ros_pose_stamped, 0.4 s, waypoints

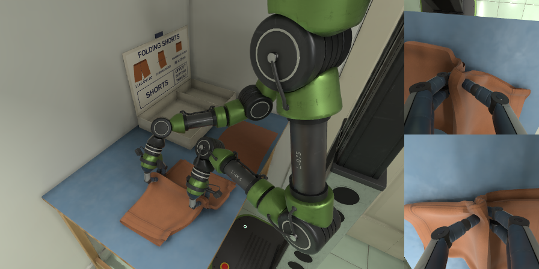R 472 218 71, 0 0 -100, -2 -100 0, 1, tips 0 6 139, 12 24 146, -12 24 146. L 271 222 71, -1 0 -100, 3 100 0, 3, tips 0 -9 140, 12 -29 145, -12 -28 145. Base. Camera 17 638 822, 38 -66 -65, -85 -52 2
right_pose: {position: {x: 0.4720, y: 0.2176, z: 0.0711}, orientation: {x: 1.000, y: -0.012, z: -0.002, w: 0.000}}
right_gripper: {position: 0.0009}
right_thumb: {thumb_x: 0.0000, thumb_y: 0.0059, thumb_z: 0.1386}
right_index: {index_x: 0.0115, index_y: 0.0243, index_z: 0.1461}
right_middle: {middle_x: -0.0115, middle_y: 0.0236, middle_z: 0.1460}
left_pose: {position: {x: 0.2711, y: 0.2219, z: 0.0709}, orientation: {x: -0.014, y: -1.000, z: 0.001, w: 0.003}}
left_gripper: {position: 0.0029}
left_thumb: {thumb_x: 0.0000, thumb_y: -0.0086, thumb_z: 0.1396}
left_index: {index_x: 0.0115, index_y: -0.0289, index_z: 0.1454}
left_middle: {middle_x: -0.0115, middle_y: -0.0283, middle_z: 0.1455}
base: {forward: 0.0000, left: 0.0000, turn_left: 0.000}

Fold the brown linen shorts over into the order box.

right_pose: {position: {x: 0.4925, y: 0.2046, z: 0.1219}, orientation: {x: 0.999, y: -0.041, z: -0.002, w: -0.004}}
right_gripper: {position: 0.0000}
right_thumb: {thumb_x: 0.0000, thumb_y: 0.0206, thumb_z: 0.1291}
right_index: {index_x: 0.0115, index_y: 0.0023, index_z: 0.1381}
right_middle: {middle_x: -0.0115, middle_y: 0.0028, middle_z: 0.1386}
left_pose: {position: {x: 0.2932, y: 0.2210, z: 0.1211}, orientation: {x: -0.043, y: -0.999, z: -0.006, w: 0.003}}
left_gripper: {position: 0.0000}
left_thumb: {thumb_x: 0.0000, thumb_y: -0.0244, thumb_z: 0.1278}
left_index: {index_x: 0.0115, index_y: -0.0096, index_z: 0.1401}
left_middle: {middle_x: -0.0115, middle_y: -0.0088, middle_z: 0.1401}
